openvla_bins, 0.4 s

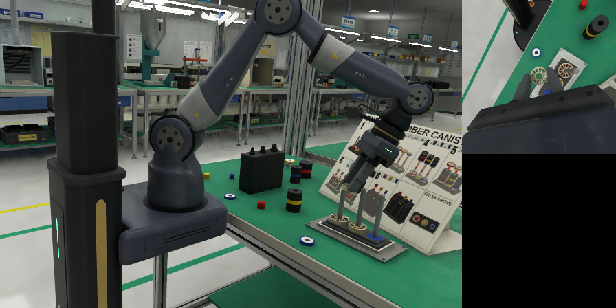R 274 66 847, -50 83 24, 4 -25 97, 35. Base. Camera 413, 7 -97 -25

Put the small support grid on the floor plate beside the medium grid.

176 125 124 125 173 140 70 128 128 128
